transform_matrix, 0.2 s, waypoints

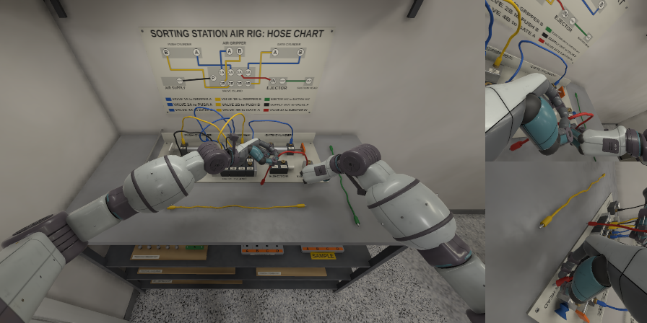R 643 -295 54, 60 -25 -76, 3 96 -29, 0, tips 20 48 152, 34 73 156, 8 60 152. L 630 -132 170, -19 -92 -34, -98 14 17, 0, tips 24 -47 134, 28 -65 136, 9 -56 79. Base. Head 0 45. Camera 118 0 665, 71 0 -71, 0 -100 0
right matrix: -0.797 0.033 0.603 0.643 -0.149 0.957 -0.250 -0.295 -0.585 -0.289 -0.757 0.054; gripper: 0.000; thumb: 0.020 0.048 0.152; index: 0.034 0.073 0.156; middle: 0.008 0.060 0.152
left matrix: 0.115 -0.975 -0.188 0.630 -0.360 0.136 -0.923 -0.132 0.926 0.174 -0.336 0.170; gripper: 0.000; thumb: 0.024 -0.047 0.134; index: 0.028 -0.065 0.136; middle: 0.009 -0.056 0.079
base: 0.000 0.000 0.000
head: -0.001 0.785

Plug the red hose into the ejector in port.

right matrix: -0.802 0.036 0.597 0.644 -0.142 0.958 -0.249 -0.285 -0.581 -0.284 -0.763 0.100; thumb: 0.024 0.068 0.145; index: 0.031 0.058 0.150; middle: 0.008 0.056 0.149
left matrix: 0.113 -0.974 -0.195 0.629 -0.362 0.142 -0.921 -0.131 0.926 0.174 -0.336 0.170; thumb: 0.027 -0.070 0.119; index: 0.033 -0.043 0.120
